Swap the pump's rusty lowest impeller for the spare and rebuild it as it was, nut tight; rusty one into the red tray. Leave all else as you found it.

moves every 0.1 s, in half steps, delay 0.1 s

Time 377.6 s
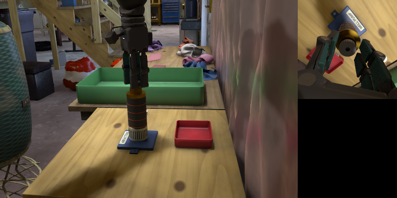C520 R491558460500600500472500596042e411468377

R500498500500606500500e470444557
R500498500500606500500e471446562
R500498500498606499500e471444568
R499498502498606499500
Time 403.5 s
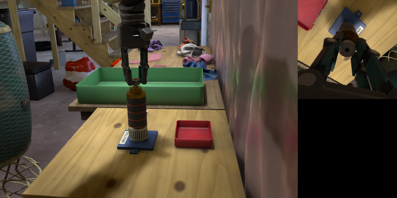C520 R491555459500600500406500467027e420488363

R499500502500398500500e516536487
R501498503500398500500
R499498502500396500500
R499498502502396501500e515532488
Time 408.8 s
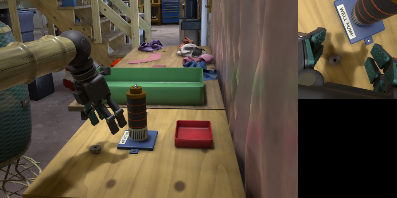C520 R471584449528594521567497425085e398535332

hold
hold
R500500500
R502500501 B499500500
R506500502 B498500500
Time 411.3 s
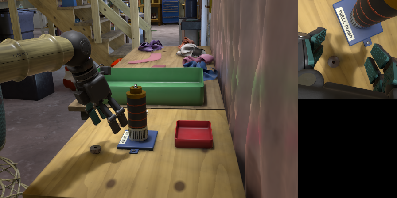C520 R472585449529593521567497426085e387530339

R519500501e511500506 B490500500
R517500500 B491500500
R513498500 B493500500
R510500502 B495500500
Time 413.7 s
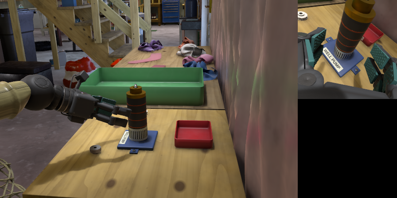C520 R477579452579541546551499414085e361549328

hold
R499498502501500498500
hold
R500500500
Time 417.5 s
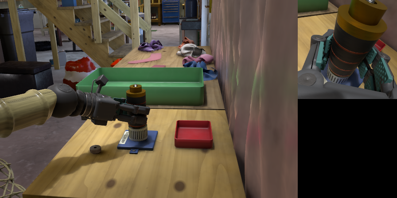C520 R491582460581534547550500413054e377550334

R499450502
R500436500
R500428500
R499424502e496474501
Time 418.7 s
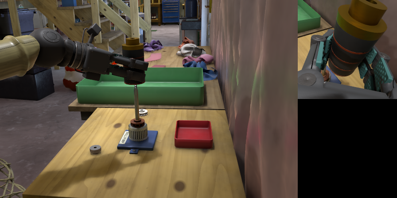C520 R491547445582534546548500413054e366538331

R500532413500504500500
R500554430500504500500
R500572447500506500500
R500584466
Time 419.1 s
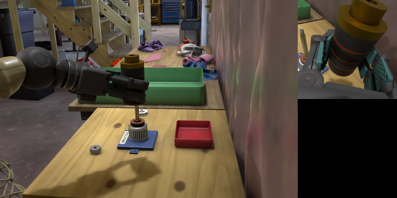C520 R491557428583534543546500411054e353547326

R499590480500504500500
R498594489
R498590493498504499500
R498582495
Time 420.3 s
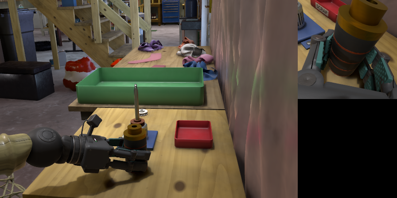C520 R491597422585534540542500409054e350556325

hold
hold
R500504500500500500520
hold
hold
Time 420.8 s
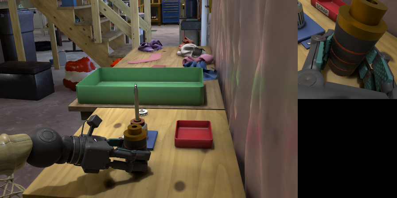C520 R491597422585534540542500409055e350556325

hold
hold
hold
R483492494
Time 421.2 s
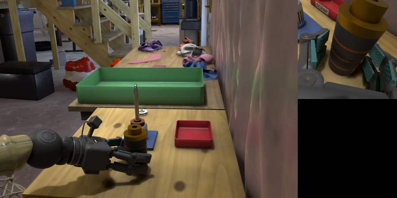C520 R491597422585534540542500409074e350557325

R462484486500500500488
R437472481
R419466487
R417464523
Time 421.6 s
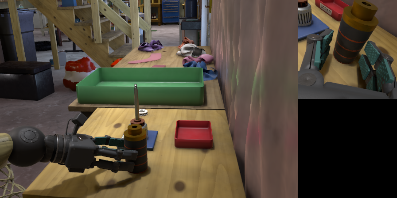C520 R483594420585534540542500409062e340558324

R427468560
R442470583
R458466591499500502500
R497468589495496513500
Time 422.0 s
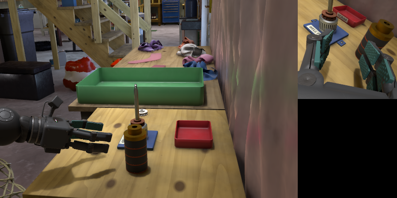C520 R466586433585534540542500409062e333560323

R535470585489492524500e630448522
R564470575487490525500e641440535
R573476563487490523500
R562478546489492517500
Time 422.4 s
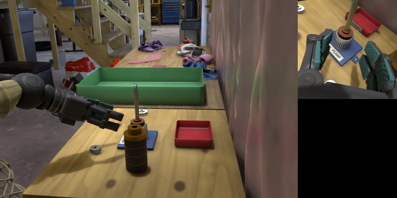C520 R473580448578548540546500411062e358550327

R542486530493494512500
R519490513
R505496504
hold
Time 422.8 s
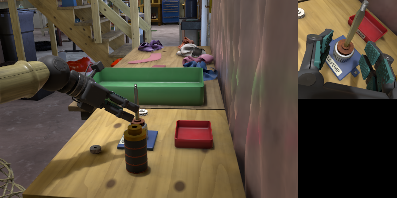C520 R483577455571558541550500414062e373541333

hold
hold
hold
R500502500
hold
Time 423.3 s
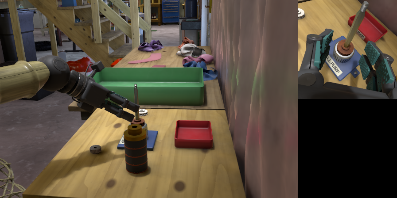C520 R483577455571557541550500414062e373541333

R500500500
hold
hold
R514504509500500500490
R530510517500500500488
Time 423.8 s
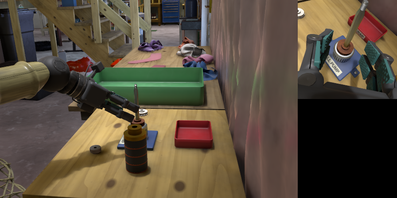C520 R483577455571557541550500413062e373541333

R537518522
R534520523
R524520515
R512520509
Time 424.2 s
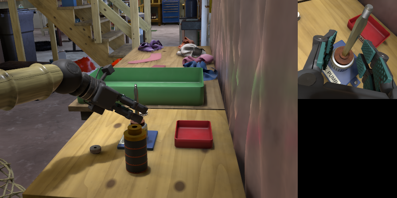C520 R490581459571557541550500414050e381539337

R503512503
hold
hold
hold
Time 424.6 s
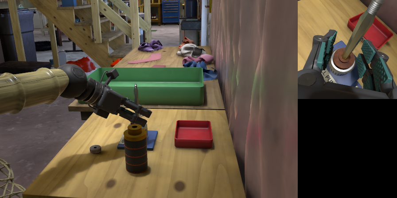C520 R492584460571557541550500414050e383540338

hold
R499500502500500500460
R499500502500500500460
R500500500500500500460
R500500500500500500490
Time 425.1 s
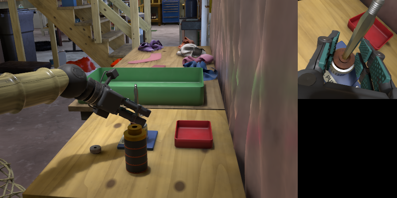C520 R492584460571557541550500413041e383540338

R500500500500500500490
R500500500498500499490
hold
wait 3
R501490503
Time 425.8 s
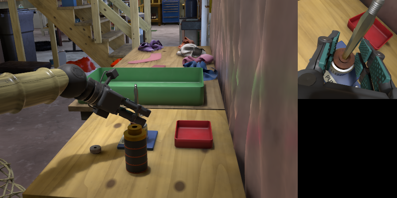C520 R492584460571557541550500414040e383540338

R502480501
R500470500e496496499
R500466500
R500464500
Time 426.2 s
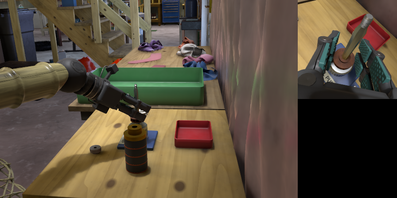C520 R492579460571558541550500414040e383539338

R499460502
R499452502
R500448500
R500444500
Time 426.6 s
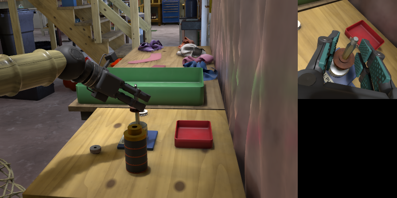C520 R492571460571557541550500414040e382535338

R500444500e496486501
R500446500
R499448502
R501446503
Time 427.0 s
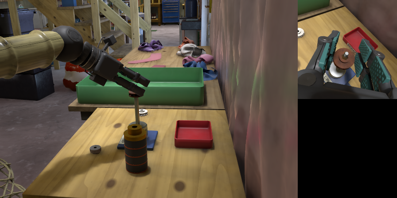C520 R492559460571558541550500414040e381532338

R502448501
R500458500
R497472501
R499486502
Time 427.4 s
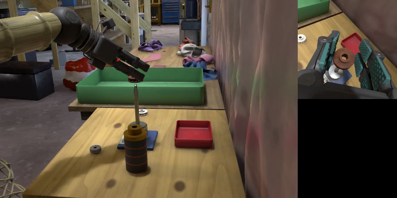C520 R492549460571557541550500414040e380527339

R501498503
hold
hold
R516498502e511504504
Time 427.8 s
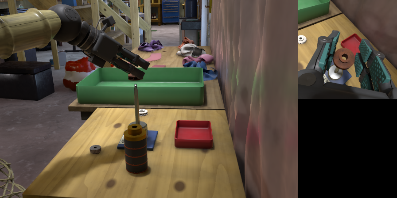C520 R492548460571557541550500414040e381526340

R537498503499500502500e525498513
R564502504e540490525
R585506506499502502500e550490531
R592522506499502502500e555494535
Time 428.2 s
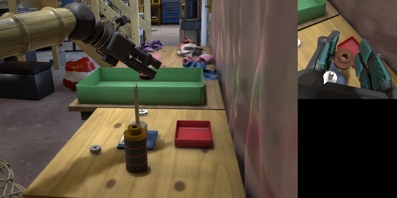C520 R502548460570558541550500414040e386525343

R589540507497500501500e555502535
R577558505497500501500e550512531
R567574503e544518527
R557584502499500502500e539522523
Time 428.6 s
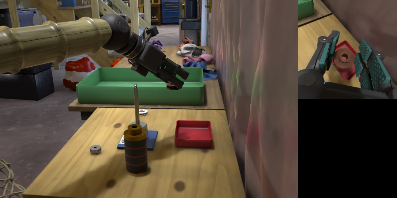C520 R521559461569561540550500414040e398526350

R550586503499500504500e539526523
R548586503e539530523
R545582504497502501500e535528521
R535562502e527520519
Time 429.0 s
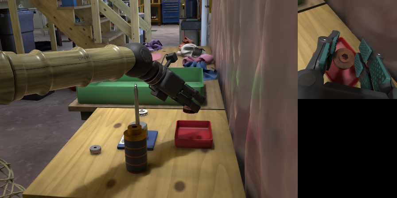C520 R532577462567562540550501413040e407531355

R523540502e519514513
R511518500e509510505
hold
hold
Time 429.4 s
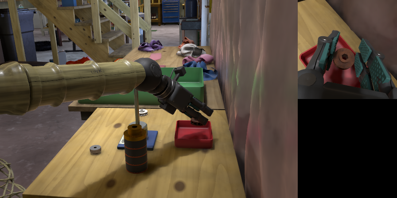C520 R537585462568563539550500413040e411535358

hold
hold
hold
R499498502
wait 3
R499514502
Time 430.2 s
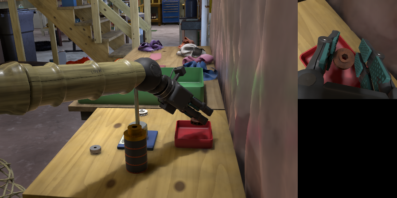C520 R537585462568563539550500413040e411535358

R499530502
R499538502
R497538501
R497530501
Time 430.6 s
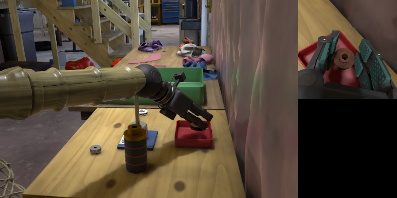C520 R537590462568563539550500413040e412536358

R499520502e503516499
R499516502
R500514500
hold
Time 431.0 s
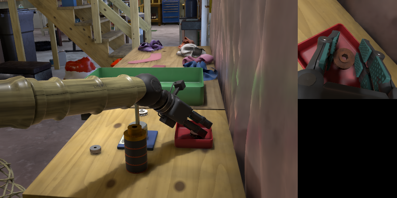C520 R537596462568563539550500413040e412539358

R500506500499500502500
hold
hold
R499506502499500502510
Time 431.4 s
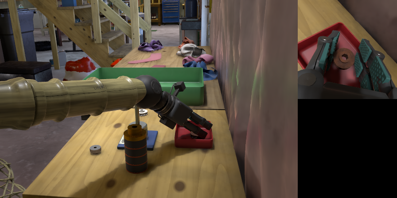C520 R537596462568562539550500413040e412539358

hold
hold
R500498500
hold
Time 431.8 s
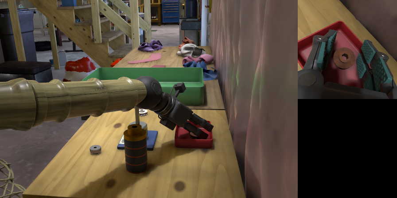C520 R537597462567563539550500413050e412540358

hold
R499480502
R499458504498500499520
R491436518e497474503
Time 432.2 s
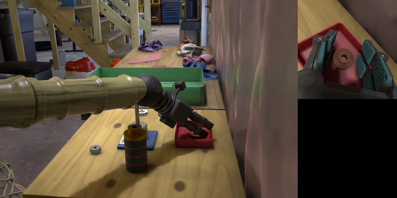C520 R537594462567563539550500413050e412539358

R484424537501500498500e503474510
R474430561e510468519
R467440577501500498500e516468525
R463448584501500498500e519470528
